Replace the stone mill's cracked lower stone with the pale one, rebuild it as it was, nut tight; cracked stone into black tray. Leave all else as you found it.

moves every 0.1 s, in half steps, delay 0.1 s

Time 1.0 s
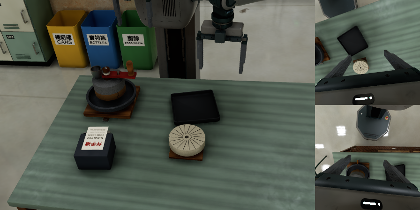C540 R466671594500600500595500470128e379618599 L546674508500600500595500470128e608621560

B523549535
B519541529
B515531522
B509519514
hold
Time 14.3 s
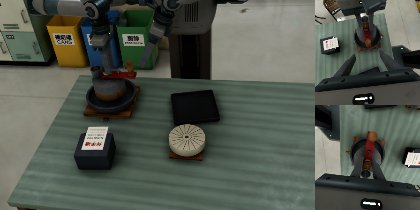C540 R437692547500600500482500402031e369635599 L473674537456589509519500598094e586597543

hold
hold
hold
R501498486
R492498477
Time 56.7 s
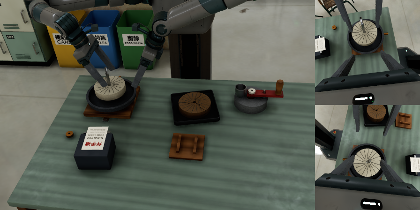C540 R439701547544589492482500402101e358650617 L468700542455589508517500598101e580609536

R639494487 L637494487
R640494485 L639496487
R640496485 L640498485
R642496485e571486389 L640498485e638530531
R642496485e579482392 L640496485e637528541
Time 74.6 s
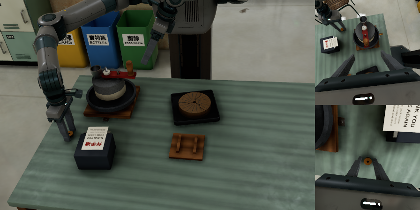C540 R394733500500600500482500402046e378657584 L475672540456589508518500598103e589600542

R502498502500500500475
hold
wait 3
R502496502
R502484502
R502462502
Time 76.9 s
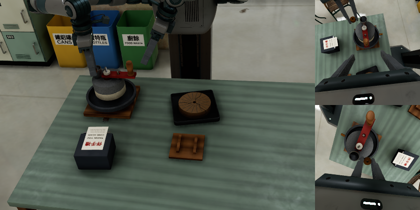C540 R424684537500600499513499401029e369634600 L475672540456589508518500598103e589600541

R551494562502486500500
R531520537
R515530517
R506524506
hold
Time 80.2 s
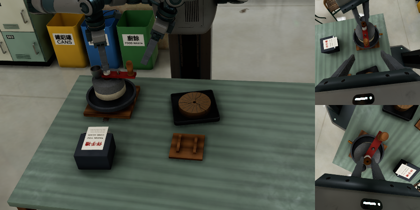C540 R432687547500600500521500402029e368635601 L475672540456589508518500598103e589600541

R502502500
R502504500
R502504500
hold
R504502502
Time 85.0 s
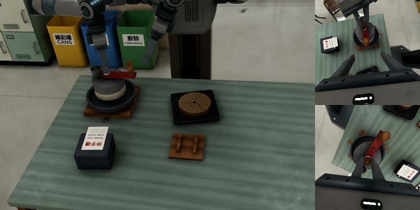C540 R432691547500600500521500402029e368637600 L475672540456589508518500598103e589600541

hold
R500502498
R500502500
R498500502
R498502504
R500502506
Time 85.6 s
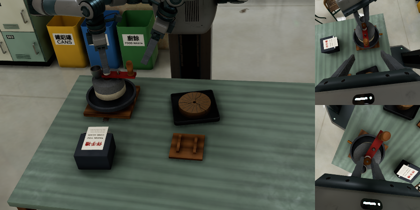C540 R432691547500600500521500402029e368637601 L475672540456589508518500598103e589600541

hold
R499502508
R501502508
R502500506
R502498502500500500500
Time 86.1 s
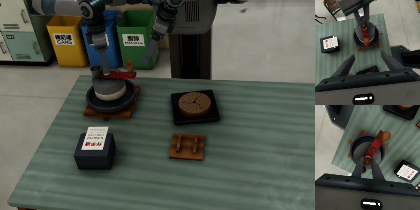C540 R432691547500600500521500402029e368637601 L475672539456589508518500598103e589600541

hold
hold
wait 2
R500498504500508500500
R500498504500544500500
R500500506500586500500
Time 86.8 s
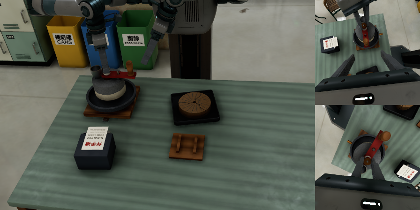C540 R432691547500600500520500402029e368637601 L475672540456589508518500598103e589600541

R500500506500618500500e500490504
R500500506500626500500
R500500506500594500500
hold
hold
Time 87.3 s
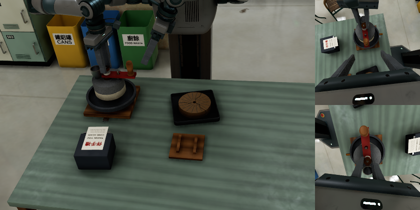C540 R432691547500600499453500412029e368635602 L475672540456589508518500598103e589600542

hold
hold
hold
R502498502500500500500
hold
hold
hold
R502498502
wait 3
R502498504500458502510
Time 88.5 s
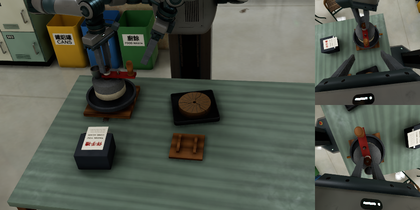C540 R432691547500600499446500416029e368635602 L475672540456589508518500598103e589600541

R500500506500420502500
R491502513500422502500
R483502517500452500500
R482500505
R493500487500496500492
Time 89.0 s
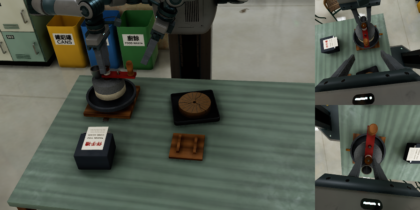C540 R431691548500600499480499402039e367637603 L475672540456589508518500598103e589600541

R530498476
R566498479e539484443
R567498493
R541496511
R482498525
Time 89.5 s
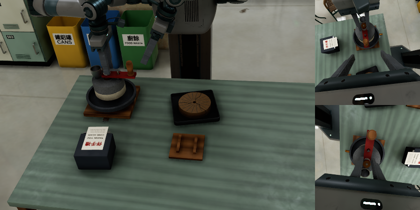C540 R436692546500600500482500402031e370636597 L475672540456589508518500598103e589600541

R436498527
R431498511
R458498497
R519498486
R568498479
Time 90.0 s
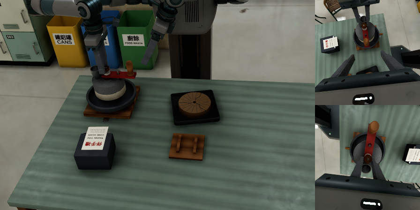C540 R429692548500600499482499402031e366638604 L475672540456589508518500598103e589600542

R573498494e536486447
R545498510e518486477
R484498525
R436498527
R431498511
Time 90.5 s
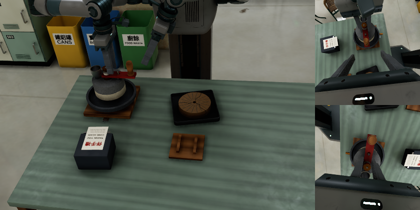C540 R437692547499600500482499402031e370635598 L475672539455589508518500598103e589600541

R458498497
R519498486
R568496479
R573498494
R545498510
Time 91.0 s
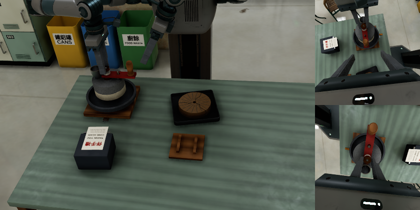C540 R432691547500600500482500402032e368637600 L474672540456589508518500598103e589600542

R484498525
R436498527e463508557
R431496509
R458498497
R519496486
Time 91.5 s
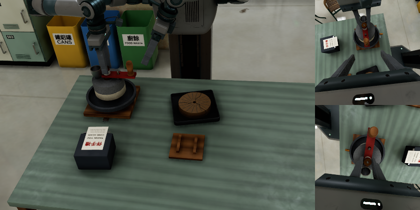C540 R430692548500600499482499402031e366637604 L475672539456589508518500598103e589600541

R566498479
R573498494
R545498510
R484498525
R436498527
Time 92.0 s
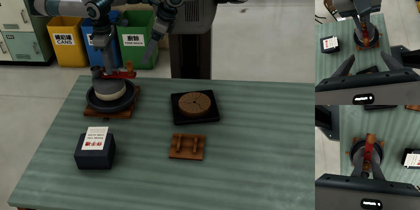C540 R438692546500600500482500402031e371636597 L475672539456589508518500598103e589600541

R431498509
R456498498
R517498485e518490473
R566498479
R573498492
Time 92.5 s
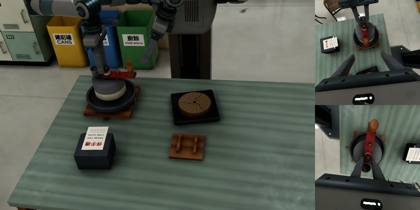C540 R429691547500600499482499402031e366638603 L474672540456589508518500598103e589600541

R545498510
R484498525
R436498527
R431498511
R458498497
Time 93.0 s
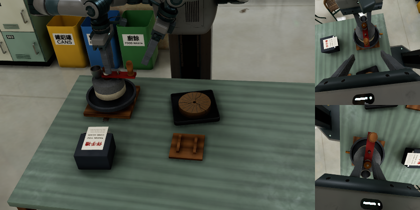C540 R434691547500600498482498402032e368636601 L475672539455589508518500598103e589600541

R519498486
R568498477
R572498480
hold
R519498491
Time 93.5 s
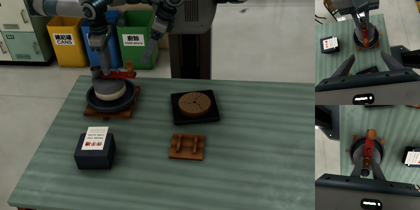C540 R436691546500600500482500402031e370637597 L475672540456589508518500598103e589600541

hold
hold
hold
hold
R505498512e500496502
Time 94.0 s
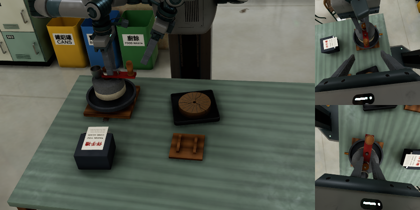C540 R438691545500600499482499402031e371636596 L475672540456589508518500598103e589600541

R502498524e493494511
R467498531
R434498527
R431498509
R458498497
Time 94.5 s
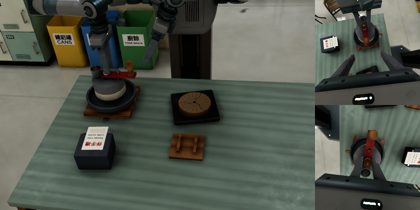C540 R433691547500600498482498402032e368636600 L475672539455589508518500598103e589600541

R519498484
R568498479
R573498492
R545498510
R484498525e484500527
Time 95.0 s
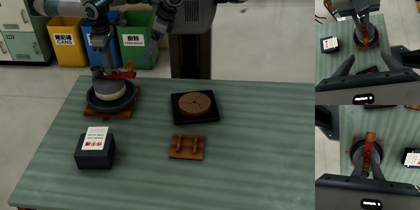C540 R437692546500600500482500402031e370637597 L475672540456589508518500598103e589600541

R436496527e463504559
R431496511e470508548
R458498497
R519498484
R568498479
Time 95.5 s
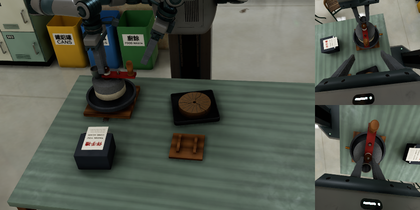C540 R429691547500600499482499402031e366637604 L475672540456589508518500598103e589600541

R573498492
R545498510
R484498525
R436498527
R431498511
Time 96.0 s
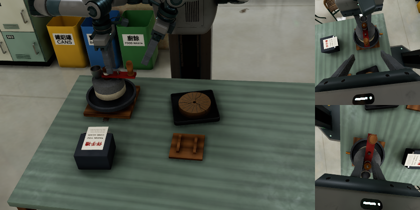C540 R436691547500600499482499402032e370636598 L475672539455589508518500598103e589600541

R458498497e488502519
R519498486
R568498479
R575498492
R546498508
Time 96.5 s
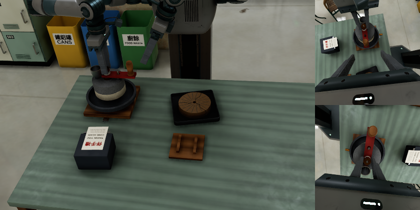C540 R436691546500600499482499402031e370636598 L475672540456589508518500598103e589600542

R484498525
R436498527
R431498511
R458498497
R519498484e518492471
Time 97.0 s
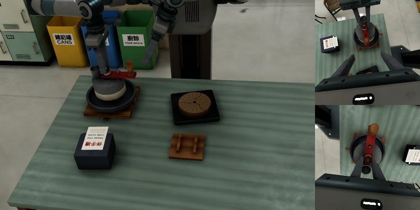C540 R430692548500600499482499402031e367638603 L475672539456589508518500598103e589600542

R566498479
R573498492
R545498510
R484498525
R436496527
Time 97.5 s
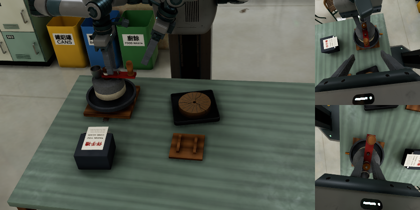C540 R438692546499600500482500402031e371636597 L475672539456589508518500598103e589600541

R431496509
R458498497
R519498484
R568498477
R575498492e536484447
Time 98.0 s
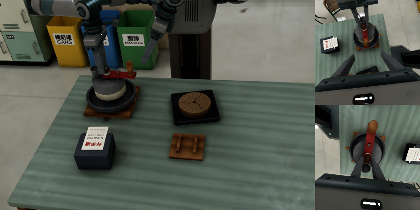C540 R430691547500600499482500402031e366638603 L474672540456589508518500598103e589600542

R550498508
R498498522
R458498525
R455498512
R466500503502494502500
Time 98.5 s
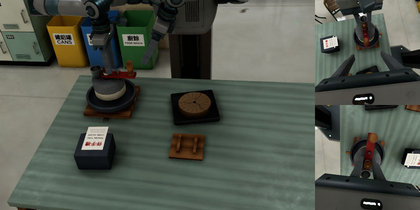C540 R436691547501600498483498401032e369636599 L476672539455589508518500598103e589600541

R482500503502458502500
R496500502502420502500
R502500502502424502500
R504498502502452502500
hold
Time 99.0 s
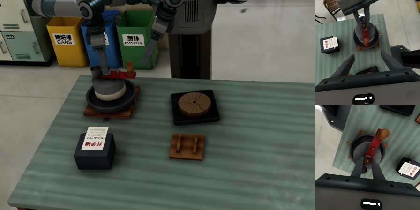C540 R431692547500600499517499401031e367639601 L475672540456589508518500598103e589600541

hold
hold
hold
R502500502500500500469
hold
hold
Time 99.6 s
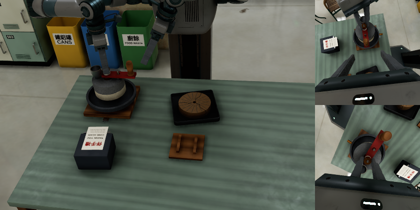C540 R432691547500600499522499402029e367639601 L475672540456589508518500598103e589600542

hold
R502498504500510500500e502492500
R504498504500530500500
R504498504500552500500
R504498504500564500500
R504498504500558500500
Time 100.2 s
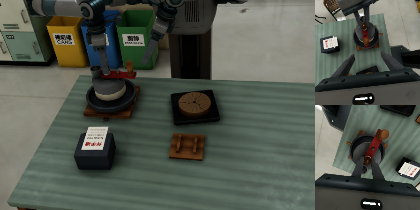C540 R432691547500600499510499401029e367638601 L475672540456589508518500598103e589600541

R502498502500540500500
hold
hold
hold
hold
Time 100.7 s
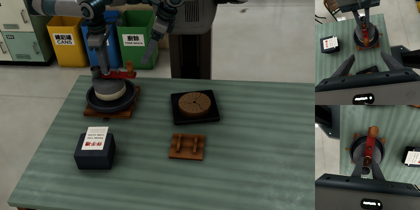C540 R432691547500600499485499401029e368637601 L475672540456589508518500598103e589600542

R502498504500524500500
R502498504500548500500
R502498504500568500500
R502498504500570500500e502490500
R502498504500552500500
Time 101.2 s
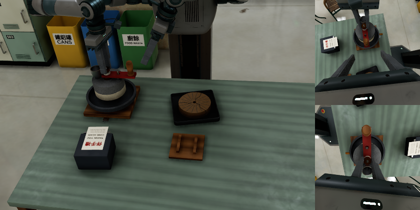C540 R432691547500600499460499408028e368637601 L475672540456589508518500598103e589600542

hold
hold
hold
hold
R504498504500506500515
hold
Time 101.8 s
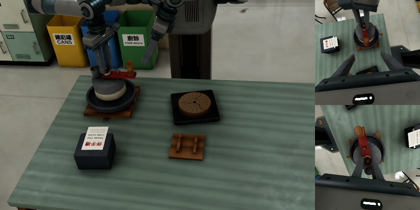C540 R432692547500600499446499416027e368636602 L475672540456589508518500598103e589600542

R502496502
R502496500
hold
R502494500
R502488502
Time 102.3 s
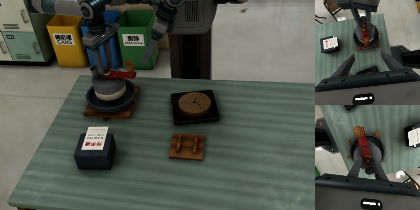C540 R432691547500600499444499417042e368635602 L475672540456589508518500598103e589600541

R502466502
R502442502
R496414502
R486398505
R463394509e498454526
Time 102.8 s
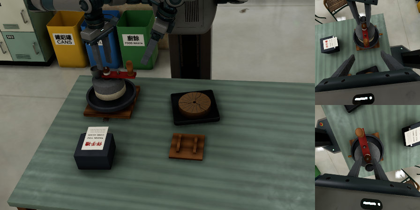C540 R431682547500600499444499417042e369630602 L475672540456589508518500598103e589600541

R443402513e493448544
R439422515e488456547
R449444512e491472535
R469468510
hold
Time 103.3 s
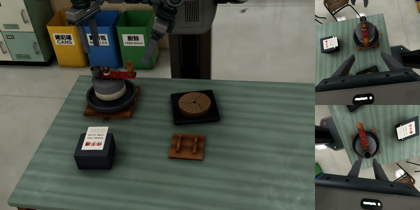C540 R421665549500600499444499417042e367623610 L475672540456589508518500598103e589600541

R498494502
hold
hold
hold
hold
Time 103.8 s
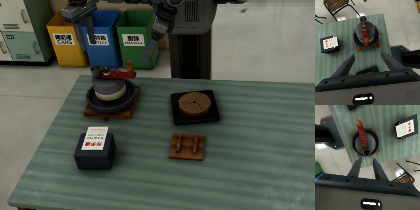C540 R420664549500600499444499417042e366623611 L475672540456589508518500598103e589600541

hold
hold
hold
hold
hold
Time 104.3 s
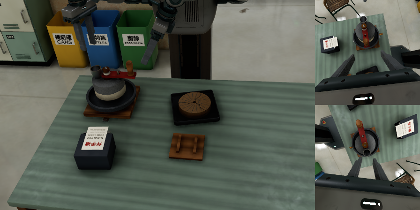C540 R420664549500600499444499417042e366623611 L475672540456589508518500598103e589600541

done
